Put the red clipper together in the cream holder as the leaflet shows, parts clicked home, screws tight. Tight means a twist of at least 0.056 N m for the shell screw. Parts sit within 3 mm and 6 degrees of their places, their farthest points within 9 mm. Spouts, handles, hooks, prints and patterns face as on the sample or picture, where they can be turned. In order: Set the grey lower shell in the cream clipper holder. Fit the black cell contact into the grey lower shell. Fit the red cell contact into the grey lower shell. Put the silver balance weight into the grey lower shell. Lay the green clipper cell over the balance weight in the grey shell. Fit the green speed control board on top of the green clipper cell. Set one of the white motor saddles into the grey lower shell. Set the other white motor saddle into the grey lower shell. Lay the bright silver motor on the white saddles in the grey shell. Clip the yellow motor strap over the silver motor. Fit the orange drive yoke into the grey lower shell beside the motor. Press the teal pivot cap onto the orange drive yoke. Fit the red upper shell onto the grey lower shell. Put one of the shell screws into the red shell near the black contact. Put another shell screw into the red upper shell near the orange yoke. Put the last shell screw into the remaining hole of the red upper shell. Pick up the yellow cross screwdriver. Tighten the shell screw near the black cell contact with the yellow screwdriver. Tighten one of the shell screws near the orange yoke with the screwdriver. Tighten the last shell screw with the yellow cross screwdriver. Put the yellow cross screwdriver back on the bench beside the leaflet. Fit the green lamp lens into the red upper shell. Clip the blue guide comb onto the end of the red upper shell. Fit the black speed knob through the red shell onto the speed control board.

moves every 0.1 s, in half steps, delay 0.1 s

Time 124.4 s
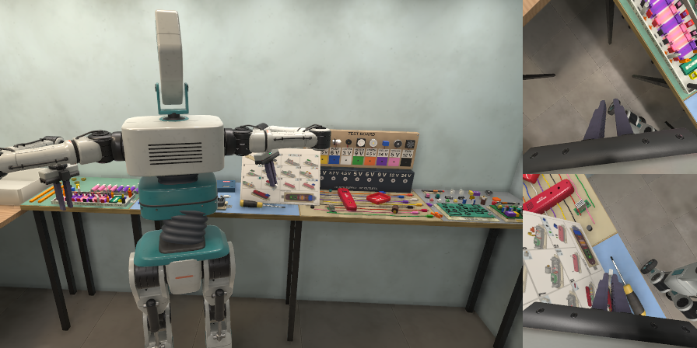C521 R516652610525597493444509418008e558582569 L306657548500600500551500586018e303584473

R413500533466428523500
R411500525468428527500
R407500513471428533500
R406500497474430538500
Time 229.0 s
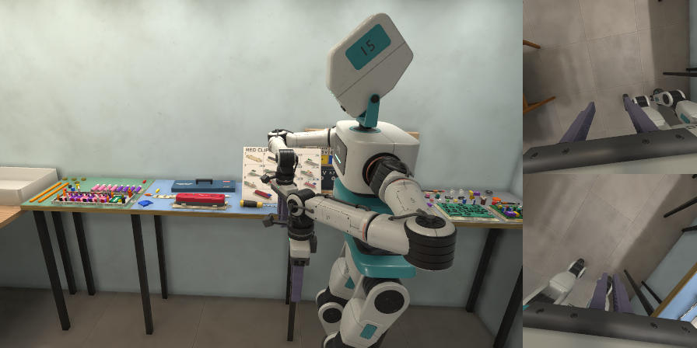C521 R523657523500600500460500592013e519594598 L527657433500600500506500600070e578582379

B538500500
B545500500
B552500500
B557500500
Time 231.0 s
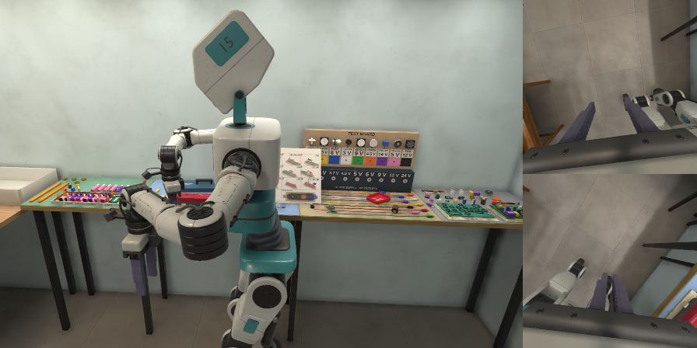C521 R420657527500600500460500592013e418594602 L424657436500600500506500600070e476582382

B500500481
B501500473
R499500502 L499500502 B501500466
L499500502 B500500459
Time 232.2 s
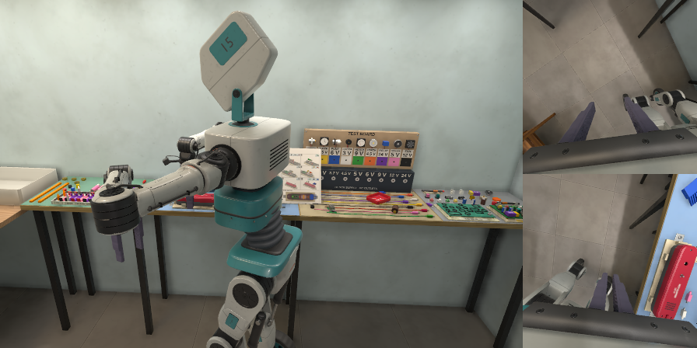C521 R431657559500600500500500600013e458594629 L398657475500600500546500589070e423582405

B500500420
B500500419
B500500419
B500500419
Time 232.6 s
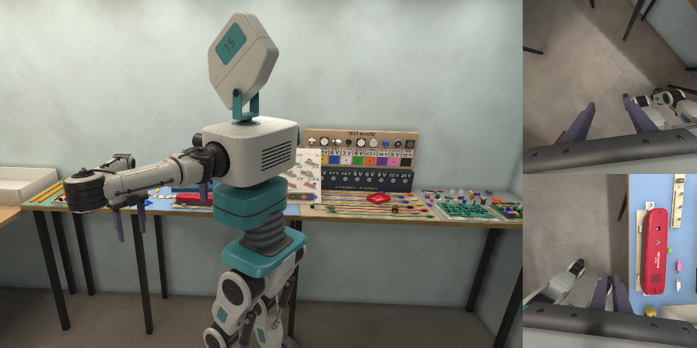C521 R441657573500600500522500598013e487594636 L391657498500600500565500576070e397581428

B500500421
B500500423
B500500426
B500500430
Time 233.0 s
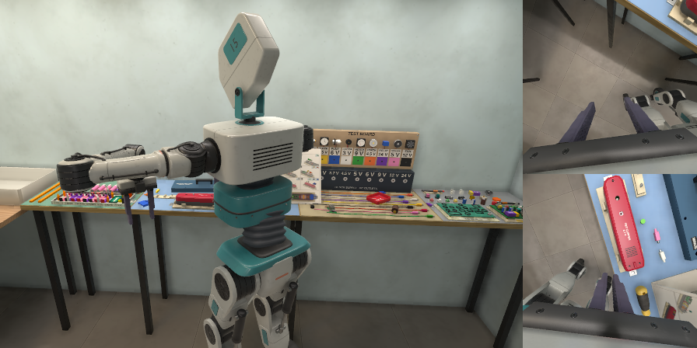C521 R458657588500600500548500588013e516594636 L389657530500600499583500556070e378581456

B500500434
B500500439
B500500445
B500500451
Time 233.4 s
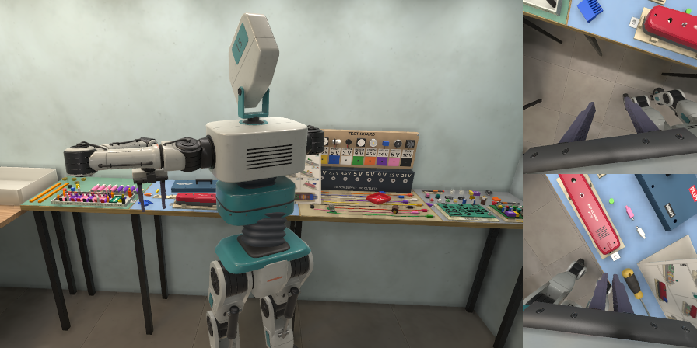C521 R474657595500600500565500576013e540594631 L394657553500600500593500537070e368581483

B500500457
L499500497 B500500464
B500500471
R498500499 B500500479
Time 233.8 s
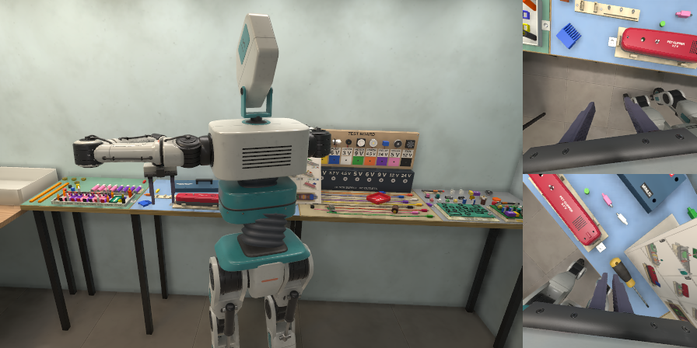C521 R484657598500600500575500567013e555594625 L400657567500600500597500524070e364582501

B500500487
L498500499501498498500
hold
L500500500500500500500
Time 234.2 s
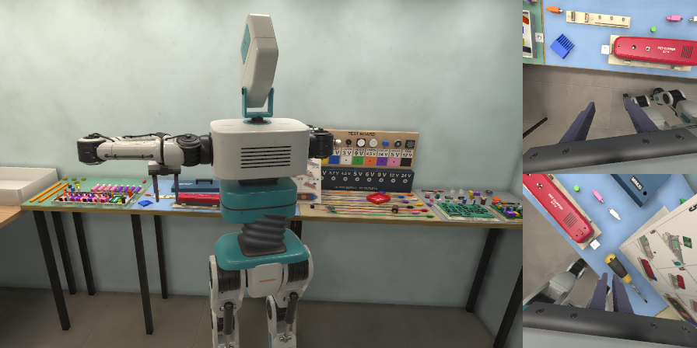C521 R488657599500600500578500563013e559594622 L402657571500600500598500520070e363582507

hold
hold
hold
L496500517500498500460
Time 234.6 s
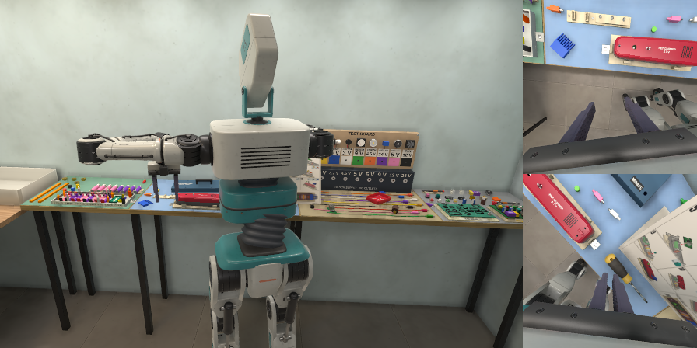C521 R487657599500600500577500563013e559594622 L402657571500600500598500521070e363582507

L493502539500494500460
L488504572500490500460
L482504599500486500460
L478504615500482500471
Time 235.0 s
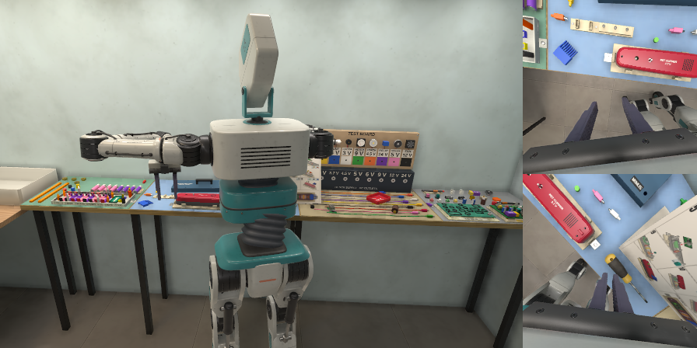C521 R487657599500600500577500563013e559594622 L400657577500600500597500524057e363580515

L478506623500482500500e517478605
L477506624502482501500
L477504621503482502500
L482512603503482499500
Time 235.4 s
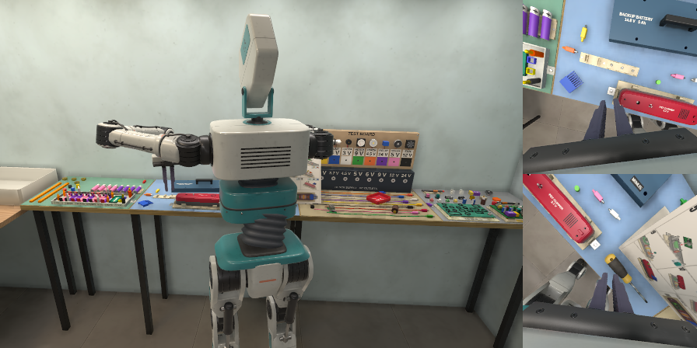C521 R487657599500600500577500563013e559594622 L396658603500600499593500536018e366576539

L486520579503486499500
L490530551502492501500
L494536527
L496536509
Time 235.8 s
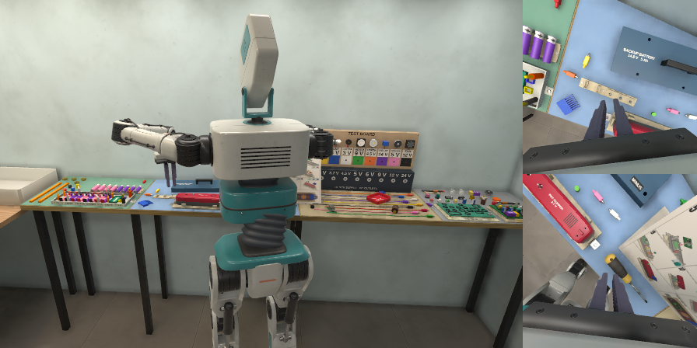C521 R487657599500600500577500563013e559594622 L392663624501600499588500547018e373578554

L498530503
L499516502e502500504
L500506500
hold
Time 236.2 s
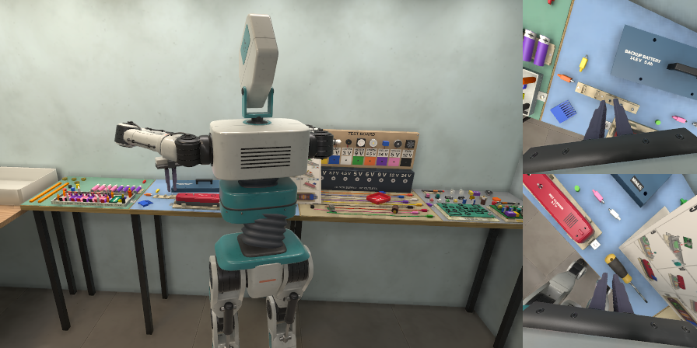C521 R487657599500600500577500563013e559594622 L392669626500600500588500547018e374580556

hold
hold
L500512500
L501526498
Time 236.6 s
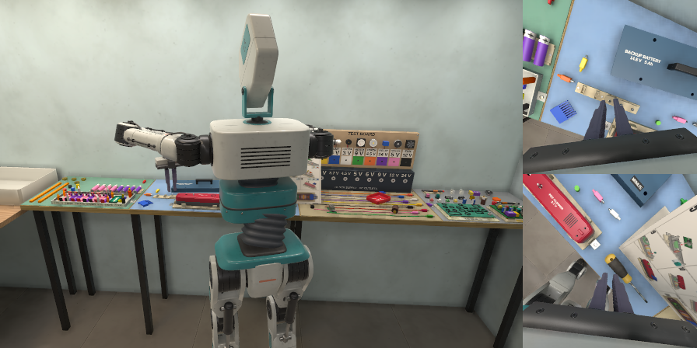C521 R487657599500600500578500563013e559594622 L392669626500600500588500547018e374580556

L501530498
L500524500
hold
L500504500
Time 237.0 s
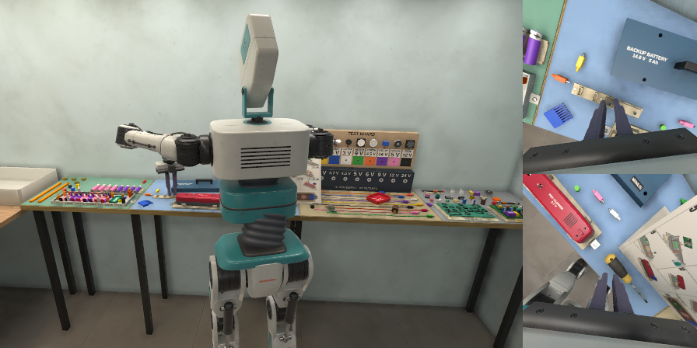C521 R487657599500600500578500563013e559594622 L392675625500600500588500547018e374583557

L500500500502500501494
hold
hold
L499500502500500500496
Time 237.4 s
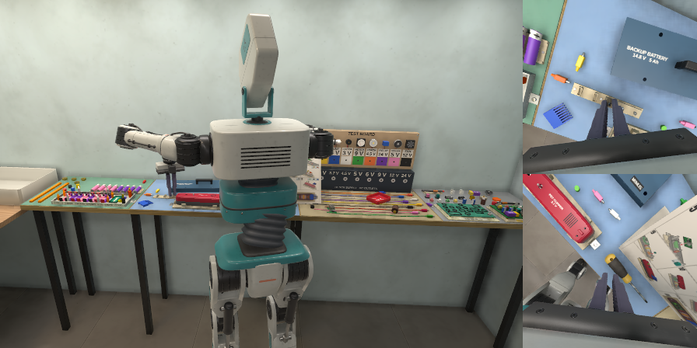C521 R487657599500600500577500563013e559594622 L392675625500600500588500547011e374583557

hold
L500500500500500500497
hold
hold
hold
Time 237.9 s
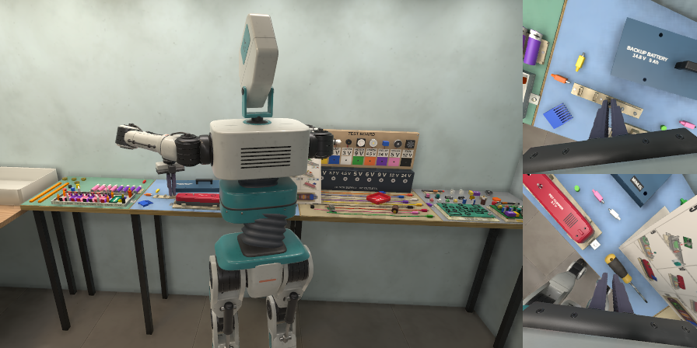C521 R487657599500600500577500563013e559594622 L392675625500600500588500547007e374583557

hold
L500486500
L500472500
L500458500
L501450498
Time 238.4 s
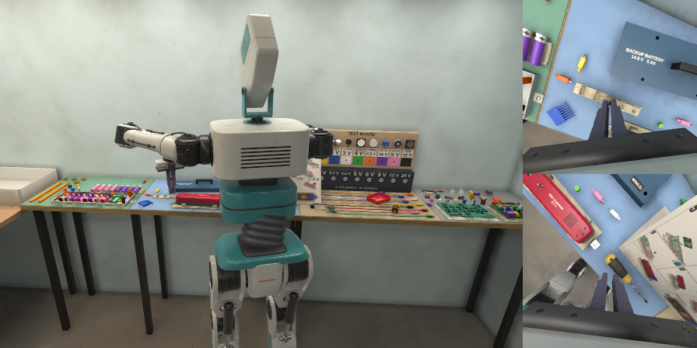C521 R487657599500600500577500563013e559594622 L392672626500600501588500547007e374582556

L504438493e494468487
L512434479
L533456450
L550482425
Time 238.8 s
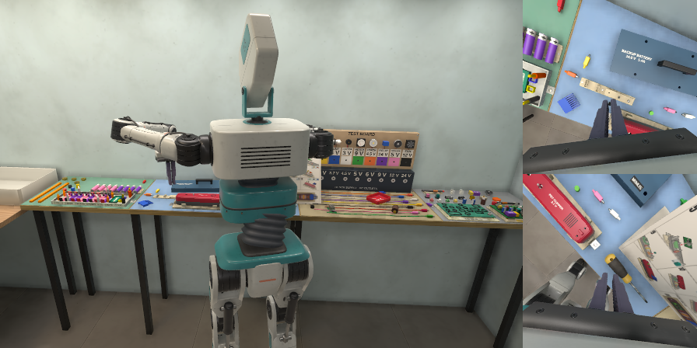C521 R487657599500600500577500563013e559594622 L394658622499600501588500547007e372576553

L549498422
L543506435
L528514458
L512520482
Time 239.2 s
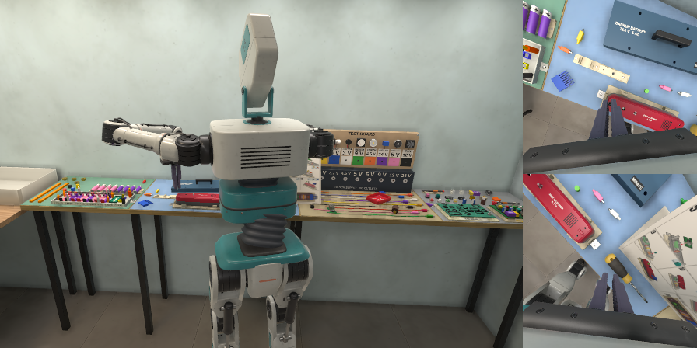C521 R487657599500600500577500563013e559594622 L404658607499600501588500547007e368575543

L503516495
hold
hold
hold
hold
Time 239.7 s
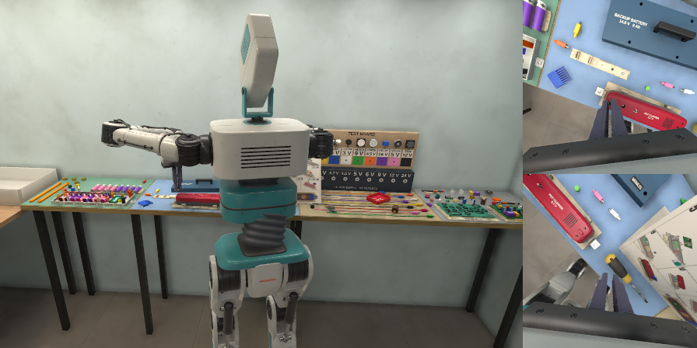C521 R487657599500600500578500563013e559594622 L405660606500600500588500547007e367576542

L500502500
hold
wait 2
L501504498502502497500
L501510498503502495500
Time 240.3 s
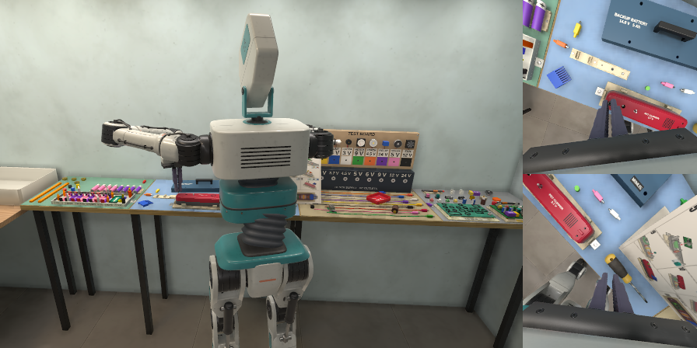C521 R487657599500600500577500563013e559594622 L405660606500600500588500547007e367576542

L501514498
L501516498e500498500
L502514501
L502510501
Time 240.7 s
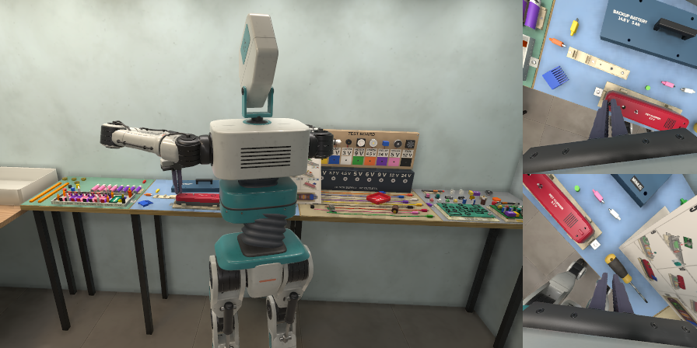C521 R487657599500600500577500563013e559594622 L405663605502600502588498547007e367577541

L500508500
hold
hold
L500500500
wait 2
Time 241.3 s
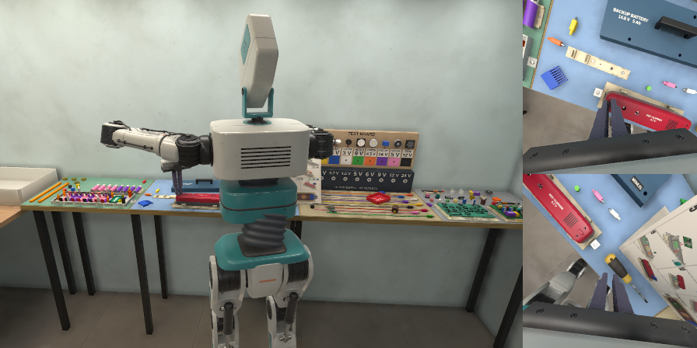C521 R487657599500600500577500563013e559594622 L405664605502600502588498547007e367577542

hold
L500500500500500500507
hold
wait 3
L500492500
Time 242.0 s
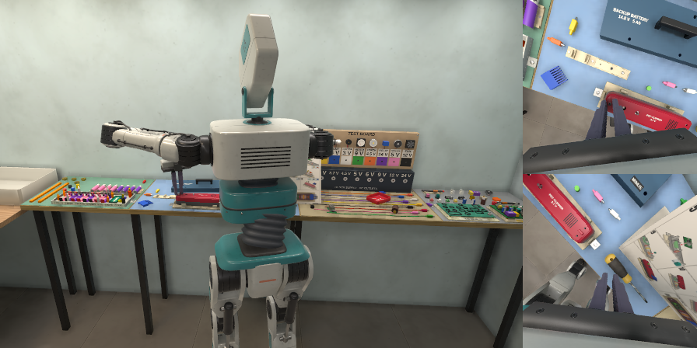C521 R487657599500600500577500563013e559594622 L405664605502600502588498547014e367577542

L499482502500500500504
L495476518
L487478542
L480486566499500502500
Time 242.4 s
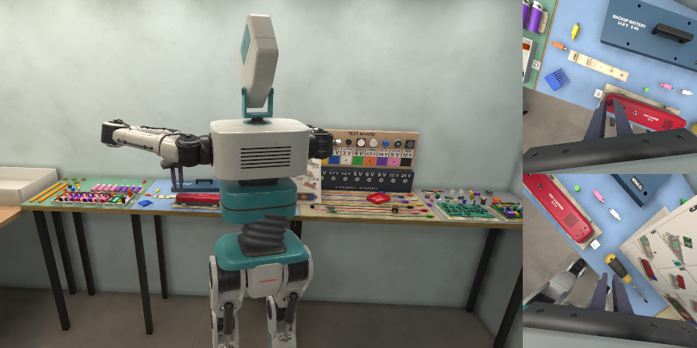C521 R487657599500600500577500563013e559594622 L404660608502600502588498547018e367576542

L477498581
L481510572498500503500
L486520550e525500545
L490528529e516504527
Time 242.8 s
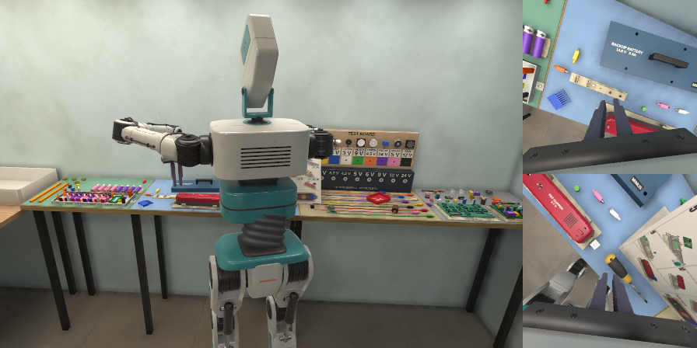C521 R487657599500600500578500563013e559594622 L400661624500600500588500547018e373577554

L494534516
L497532508
L499526502
L500516500
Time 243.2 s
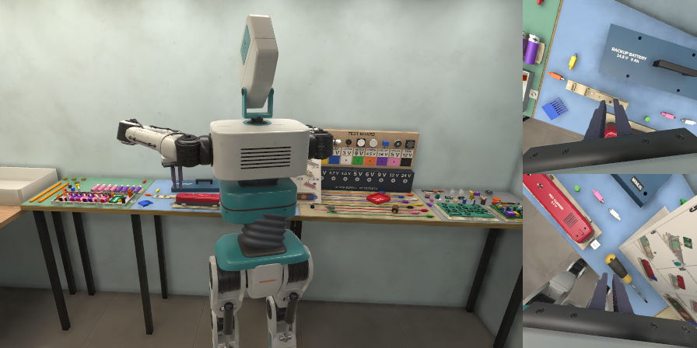C521 R487657599500600500577500563013e559594622 L399668627500600500588500547018e375579558

hold
hold
L500500500
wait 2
L502514501498498499500
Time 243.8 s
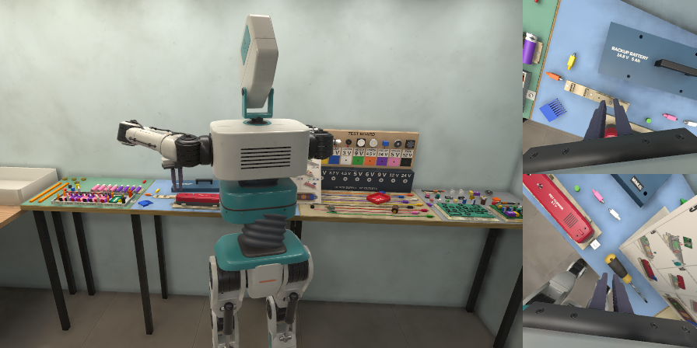C521 R487657599500600500577500563013e559594622 L399669627500600501588500547018e375580558

L502526501
L500528500
L498524499
L500514500
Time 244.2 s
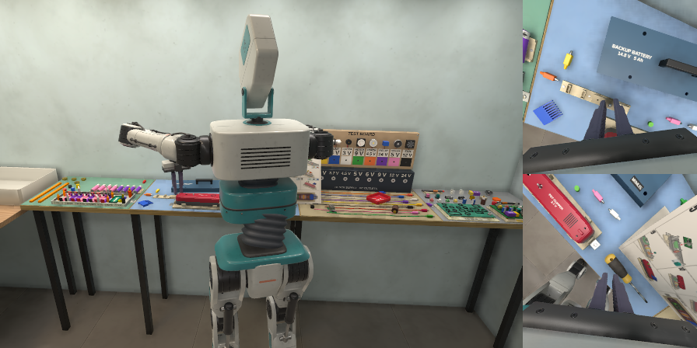C521 R487657599500600500578500563013e559594622 L399674627500600500588500547018e376582560

hold
hold
L501500498500500500494
hold
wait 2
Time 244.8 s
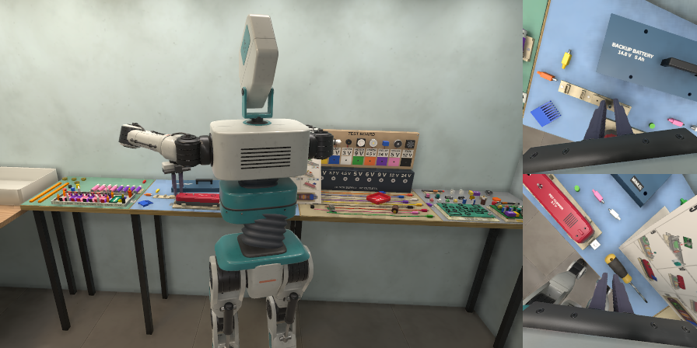C521 R487657599500600500577500563013e559594622 L399675627500600500588500547018e376583560

L500500500500500500496
hold
L500500500500500500497
hold
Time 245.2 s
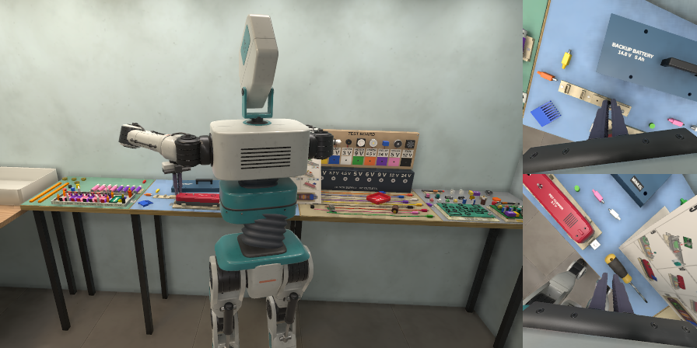C521 R487657599500600500578500563013e559594622 L399675627500600500588500547007e376583560

hold
hold
R500490500 L499484502
R500478500 L499468502
R500470500 L500450500
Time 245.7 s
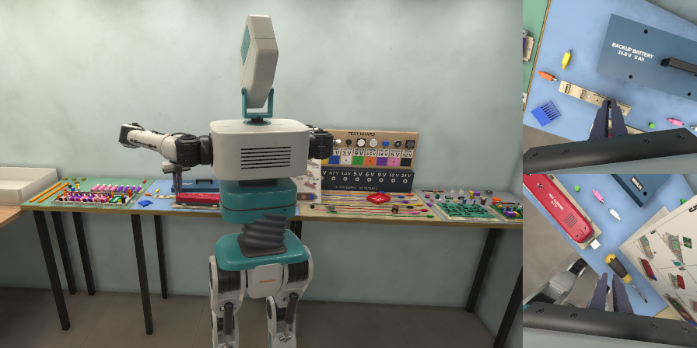C521 R487657599500600500578500563013e559594623 L399675627500600500588500547007e376582560

R500466500 L504440498
R500464500 L519436493500504500500e499464494
R498464499 L542440487500512500500e503464499
R500464500 L579462476500522500500
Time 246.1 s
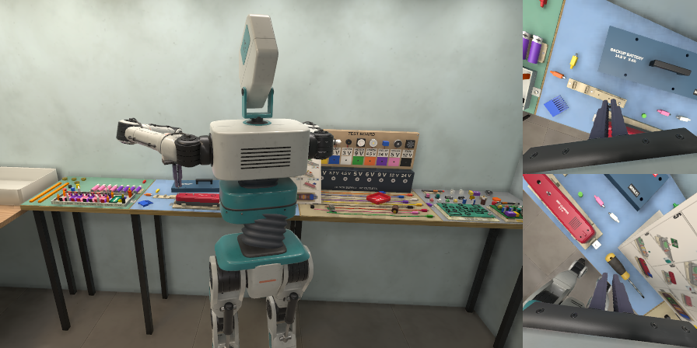C521 R487649599500600500577500563013e558590623 L401662626500600500589500546007e375576558

R500464500 L607488466498528499500
R499468502e499474502 L618500463497530501500
R500476500e497470501 L621502463500532500500
R500488500 L621500463501532498500
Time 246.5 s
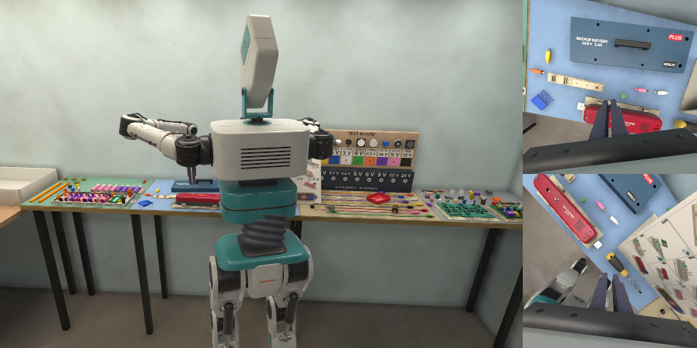C521 R487641599500600500577500563013e558585623 L422657620500600500596500528007e378573561

R500496500 L619500462498532499500
L607502466498528499500e547492548
L591502472499524497500
L555510482499516497500
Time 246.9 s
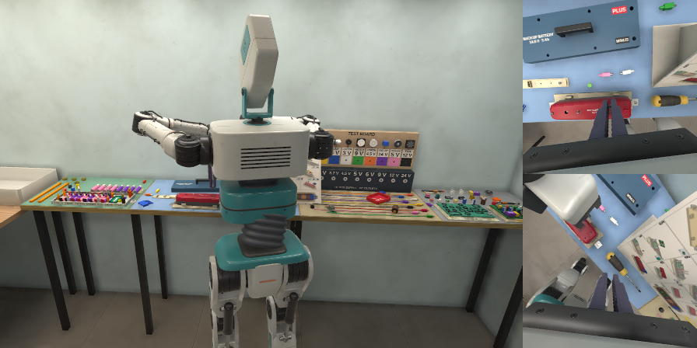C521 R487639599500600500577500563013e558583623 L448657612500600500600500505007e387572572

L526520491
L508516498
hold
hold
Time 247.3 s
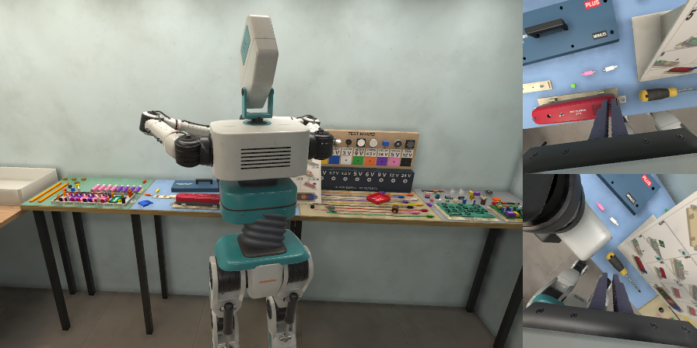C521 R487639599500600500577500563013e558583623 L456660609501600500600499498007e391573576

hold
L500502500500502500500
hold
hold
hold
